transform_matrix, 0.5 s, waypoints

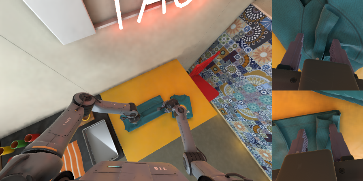R 357 -260 826, -1 0 -100, -88 -48 1, 42. L 271 18 837, 7 0 -100, -100 3 -7, 50. Base. Camera 212 2 1767, 31 1 -95, 3 -100 0
right matrix: 0.477 -0.879 -0.005 0.357 -0.879 -0.477 -0.004 -0.260 0.001 0.006 -1.000 0.826; gripper: 0.042
left matrix: -0.027 -0.997 0.072 0.271 -1.000 0.027 -0.004 0.018 0.002 -0.072 -0.997 0.837; gripper: 0.050
base: 0.000 0.000 0.000

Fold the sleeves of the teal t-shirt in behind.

right matrix: 0.477 -0.879 -0.002 0.366 -0.879 -0.477 -0.004 -0.255 0.003 0.003 -1.000 0.824; gripper: 0.039
left matrix: -0.027 -0.997 0.072 0.293 -1.000 0.027 -0.004 0.021 0.002 -0.072 -0.997 0.835
